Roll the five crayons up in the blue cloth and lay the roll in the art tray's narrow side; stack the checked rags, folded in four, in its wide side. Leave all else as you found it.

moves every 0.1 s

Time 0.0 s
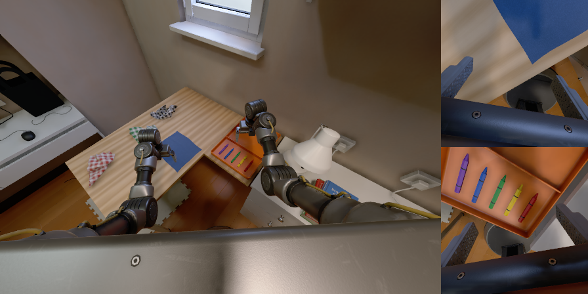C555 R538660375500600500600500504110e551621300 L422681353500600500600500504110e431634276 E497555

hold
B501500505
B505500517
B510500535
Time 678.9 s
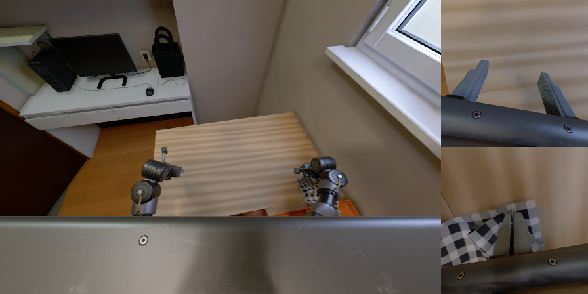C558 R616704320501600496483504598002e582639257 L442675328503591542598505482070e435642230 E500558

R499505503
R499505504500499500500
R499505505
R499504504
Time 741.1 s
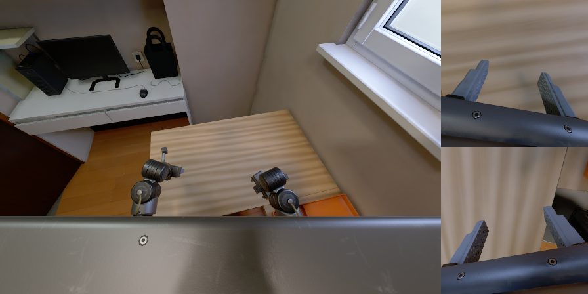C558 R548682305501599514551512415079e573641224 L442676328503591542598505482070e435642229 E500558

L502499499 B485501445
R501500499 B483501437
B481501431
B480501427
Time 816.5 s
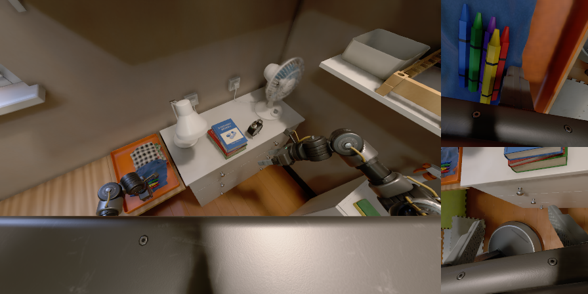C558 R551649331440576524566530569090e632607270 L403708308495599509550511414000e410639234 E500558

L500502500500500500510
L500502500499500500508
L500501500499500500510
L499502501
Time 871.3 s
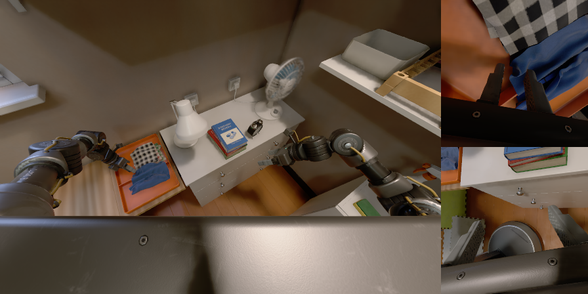C558 R551649331440576524566530569090e633607270 L372701336530595492591469473029e381595301 E500558

L504511499
L503509499
L503508499
L501506499
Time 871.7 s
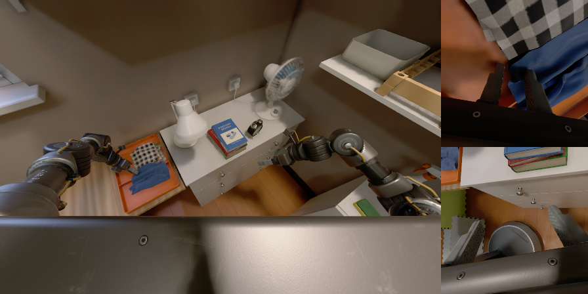C558 R551649331440576524566530569090e632607270 L374705335529595492591469473029e386598302 E500558

L501504500
hold
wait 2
L500500500500500500496
hold
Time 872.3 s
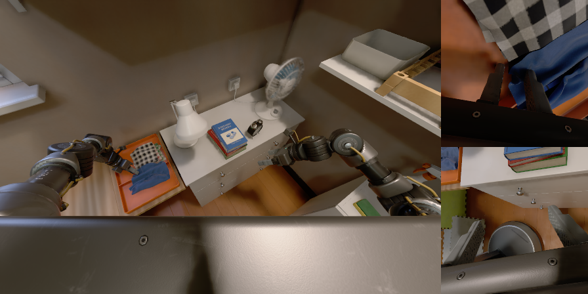C558 R551649331440576524566530569090e632607270 L374706335529595492591469473029e387599302 E500558

L500500500
L500500500500500500496
hold
L500500499500500500496
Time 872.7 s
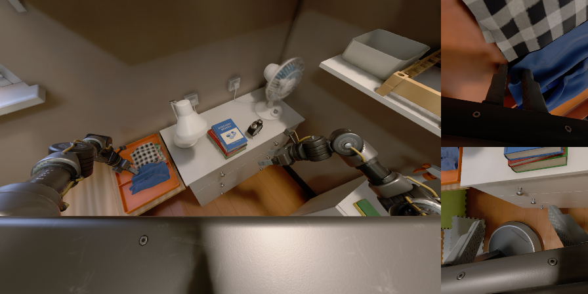C558 R551649331440576524566530569090e632607270 L374706336529595492591469473021e387600302 E500558

hold
L500500500500500500496
L500500500
hold
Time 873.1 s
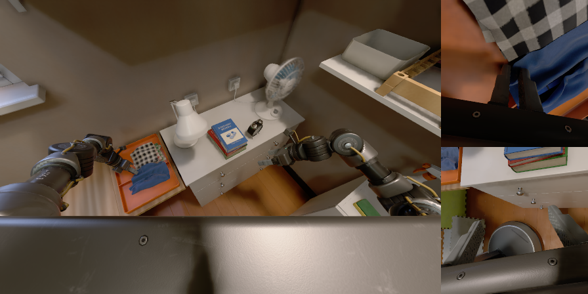C558 R551649331440576524566530569090e632607270 L374706335529595492591469473013e387600302 E500558

L500499500500500500497
L500500500500500500497
L500500500500500500497
hold
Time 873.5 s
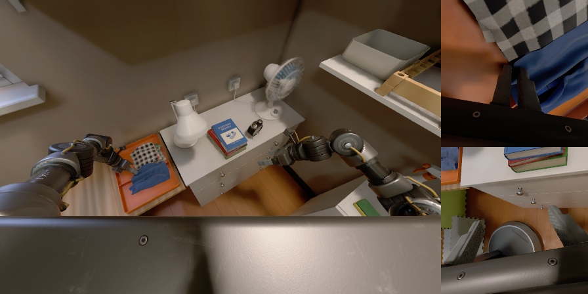C558 R551649331440576524566530569090e632607270 L374706335529595492591469473010e387600302 E500558

hold
L500500500500500500504
L500500500500500500497
L500499500500500500497
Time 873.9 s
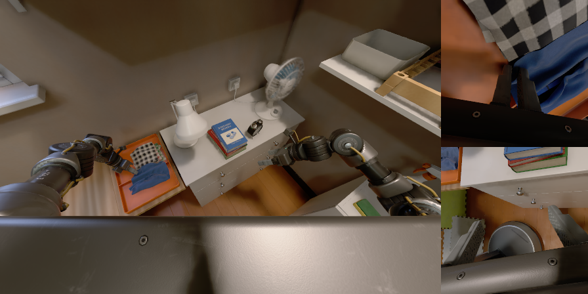C558 R551649331440576524566530569090e632607270 L374706335529595492591469473010e387600302 E500558

hold
hold
hold
L500500500500500500497
hold
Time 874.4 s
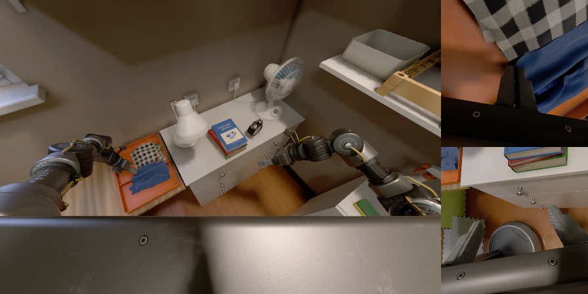C558 R551649331440576524566530569090e632607270 L374706335529595491591469473004e387599302 E500558

hold
hold
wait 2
L500500500500500500506
hold
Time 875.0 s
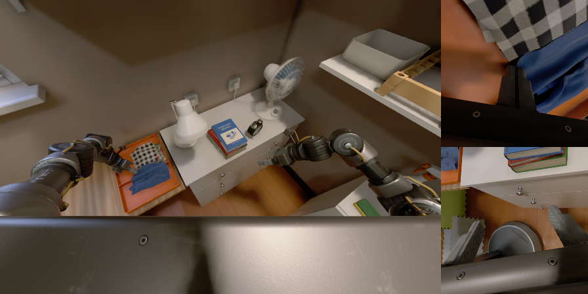C558 R551649331440576524566530569090e632607270 L374706336529595491591469473002e387599302 E500558

hold
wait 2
L500497499500502500500
L499493498501504501500
L499488498501505502500
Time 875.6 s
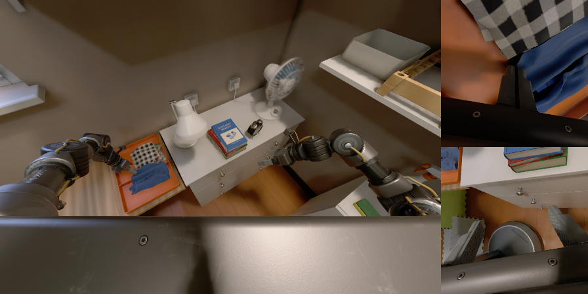C558 R551649331440576523566530569090e632607270 L373704335528596491591471469002e385598302 E500558

L499484498501505502500
L499482499502506502500
L498483498502507502500
L499485496503510503500
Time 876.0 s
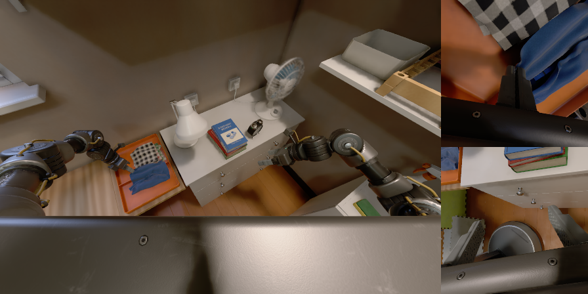C558 R551649331440576524566530569090e633607270 L373698335524597491588474460002e373591297 E500558

L500486494503512504500
L501487491503513505500
L502488489503514505500
L502489487503515505500
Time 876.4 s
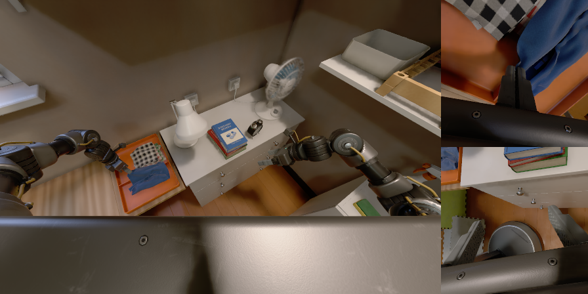C558 R551649331440576523566530569090e632607270 L373693331517598492582482446002e364585290 E500558

L502491487503516505500
L503493487503516505500
L504495487503515505500
L504498486504515504500
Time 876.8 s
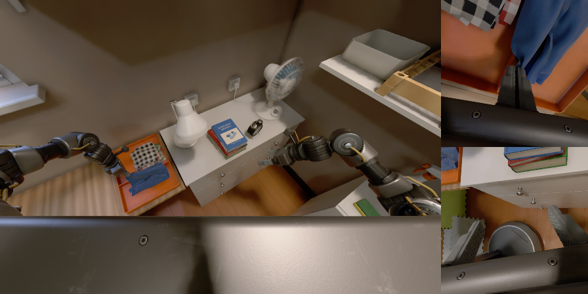C558 R551649331440576523566530569090e632607270 L374690326508600494569490428002e359581285 E500558

L504500485505515503500
L504501484505515502500
L505502483505516502500
L506502483505516503500
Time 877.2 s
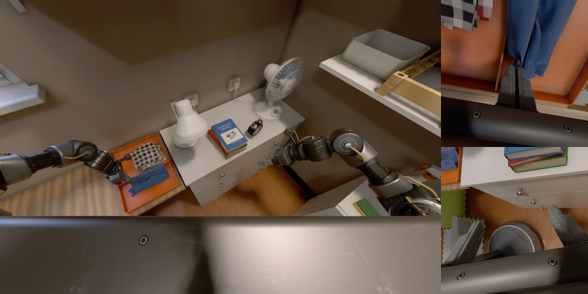C558 R551649331440576524566530569090e633607270 L376690319503600500549499413002e355579279 E500558

L506502484505515503500
L506502485504514502500
L505502487504513502500
L504501491504511502500
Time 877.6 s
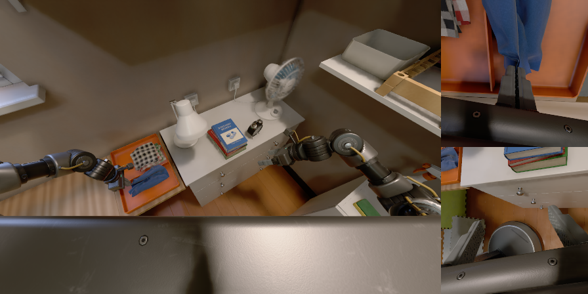C558 R551649331440576524566530569090e632607270 L379691313500600506531506405002e352578274 E500558

L502501494503509502500
L501500497502506501500
hold
hold
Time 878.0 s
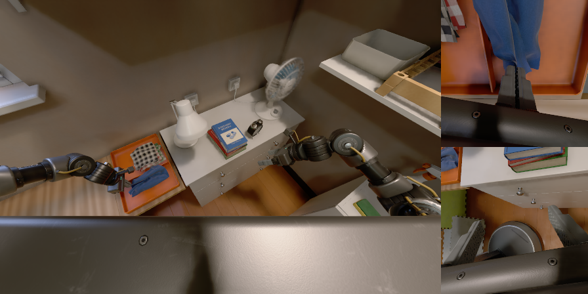C558 R551649331440576524566530569090e632607270 L379691312499600509524509403002e352578272 E500558

hold
hold
L501501498501503500500
L502503496503506500500
L503506493505509501500
